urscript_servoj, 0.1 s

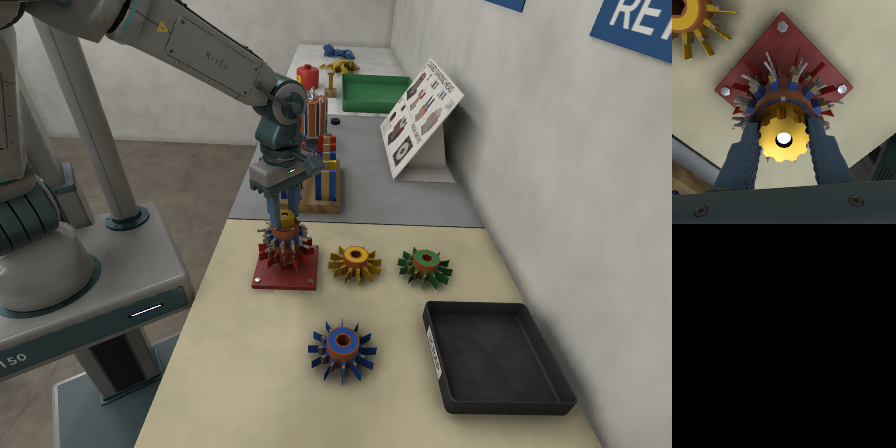R joints -23 28 61 115 -30 55 83, 197 410 139, 0 0 -100, 27 -96 0, 36. Torso joints 479. Base. Camera 717 171 551, -66 45 -60, 54 84 4
servoj([-0.3970, 0.4815, 1.0614, 2.0012, -0.5197, 0.9599, 1.4444])
rq_move(172)
set_torso([0.479])
set_base([0.000, 0.000, 0.0000])

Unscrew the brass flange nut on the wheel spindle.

servoj([-0.3323, 0.5518, 1.1712, 1.9954, -0.6066, 1.0119, 1.0500])
rq_move(196)
set_base([0.000, 0.000, -0.0003])
